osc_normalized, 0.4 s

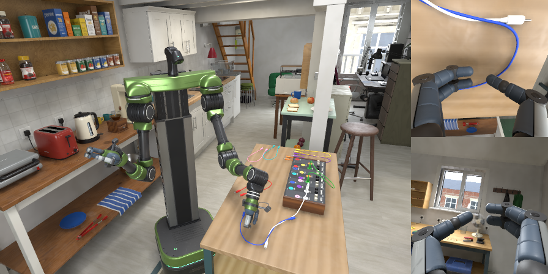R 499 -461 454, 69 -51 51, -68 -70 22, 21, tips 0 -19 129, 12 18 131, -12 18 131. L 694 145 36, 3 -4 -100, 65 -76 5, 21, tips 0 20 129, 12 -18 131, -12 -18 131. Base. Camera 1472 -331 877, -87 31 -39, 35 93 -5

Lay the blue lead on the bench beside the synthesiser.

[0.011, -0.017, -0.011, 0.004, 0.002, 0.000, 0.67, 0.000, 0.000, 0.000, 0.000, 0.000, 0.000, 0.000, 0.000, 0.000, 0.009, -0.013, -0.002, 0.004, 0.002, 0.000, 0.66, 0.000, 0.000, 0.000, 0.000, 0.000, 0.000, 0.000, 0.000, 0.000, -0.088, 0.157, -0.030]
